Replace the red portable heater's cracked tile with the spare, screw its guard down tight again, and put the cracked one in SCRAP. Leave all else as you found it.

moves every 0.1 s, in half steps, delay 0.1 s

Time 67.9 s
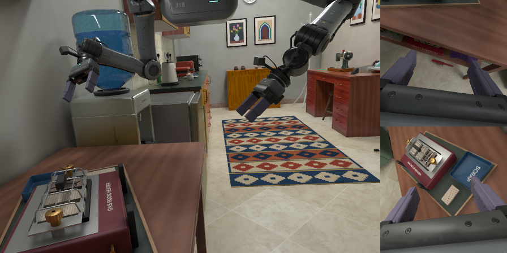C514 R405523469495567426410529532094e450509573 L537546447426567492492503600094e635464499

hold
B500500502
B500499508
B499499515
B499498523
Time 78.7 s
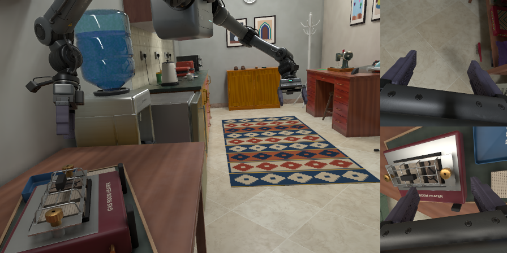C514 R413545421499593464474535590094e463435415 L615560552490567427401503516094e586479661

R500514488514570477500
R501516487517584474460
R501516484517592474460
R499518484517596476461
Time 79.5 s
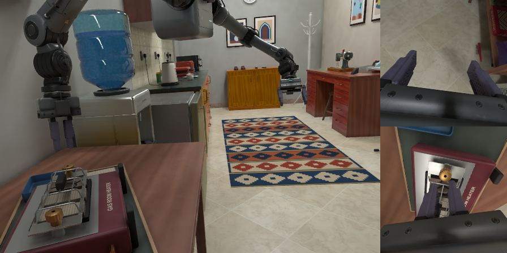C514 R413552415499599487583508555020e466431414 L615560552490567427401503516094e586479661

R500514488515584495500
R500510490512560498500
R499506496508538498500
R500504498502518500500
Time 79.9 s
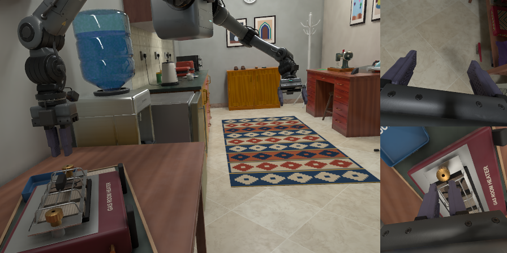C514 R413555412499600500600501495020e465431415 L614560552490567427401503516094e586479661

hold
R500500500500500500500
hold
R500500500500500500488
R500504502
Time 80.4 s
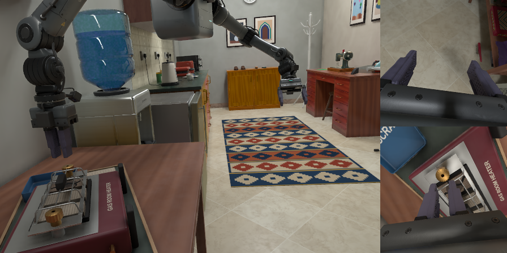C514 R413555412500600500600500490020e465431415 L615560552490567427401503516094e586479661

R501510506
R502520510
R502526512
R500526512
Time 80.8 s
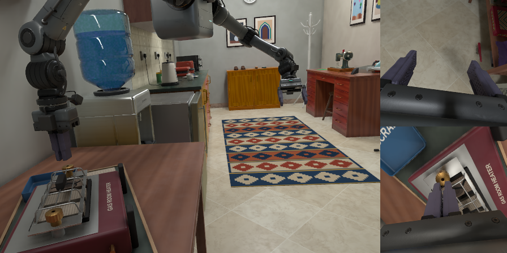C514 R413559414500600500599500490007e463433415 L615560552490567427401503516094e586479661

R500524508
R500520502
R502516500
R500510500
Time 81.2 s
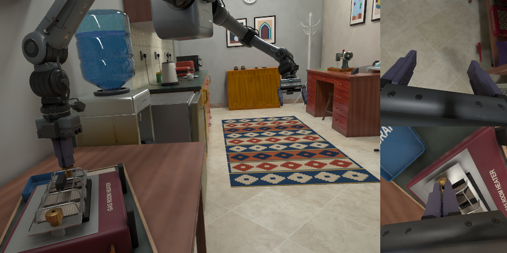C514 R413563415500600500599500490007e462436415 L615560552490567427401503516094e586479661

R500508500
hold
R500508500500500500500
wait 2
R500510500
R500514500500492500500
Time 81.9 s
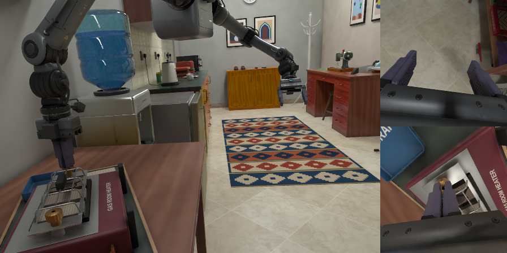C514 R413563415500600500600500490007e462436415 L614561552490567427401503516094e586479661

R500514500500454500500
R500514500500412500500
R502514502500392500500
R503514504500388500500
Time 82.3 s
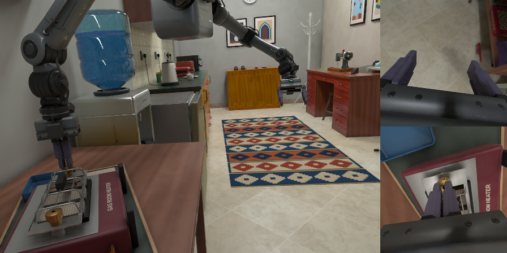C514 R413563414500600500590500544007e462437415 L614561552490567427401503516094e586479661

R503514504500388500500
R501514504500388500500
R501514504500386500500
R501514504500386500500
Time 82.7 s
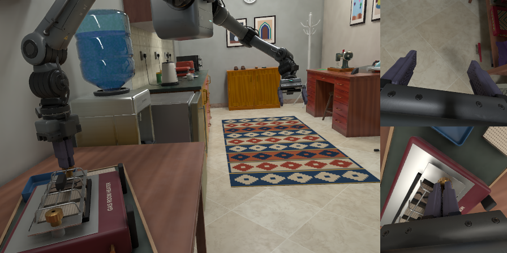C514 R413563414500600500537500593007e462437415 L615561552490567427401503516094e586479661

R501514504500388500500
R499514504500388500500
R499514504500386500500
R499514504500386500500
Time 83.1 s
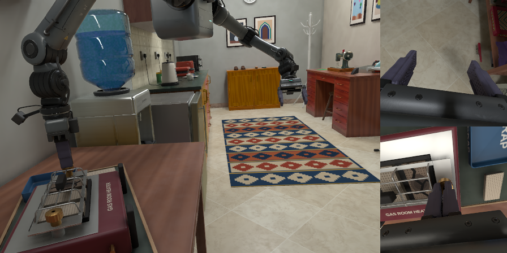C514 R413563414500600500455500589007e462437415 L615560552490567427401503516094e586479661

R498514502500388500500
R498514502500388500500
R501514504500388500500
R501514504500386500500
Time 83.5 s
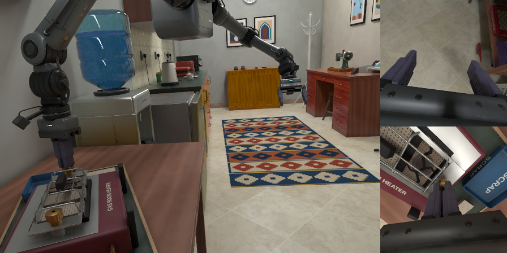C514 R413563414500600500403500525007e463438415 L614561552490567427401503516094e586479661

R501514504500386500500
R498514502500388500500
R498514502500388500500
R501514504500388500500
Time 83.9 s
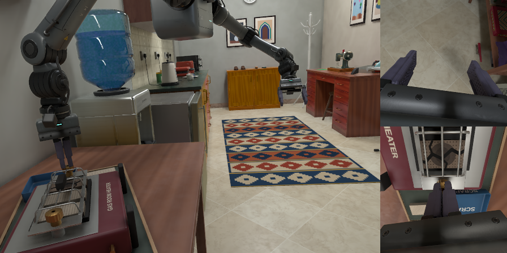C514 R413563414500600500424500435007e463438415 L614560552490567427401503516094e586479661

R501514504500388500500
R499514504500388500500
R499514504500386500500
R498516502500386500500
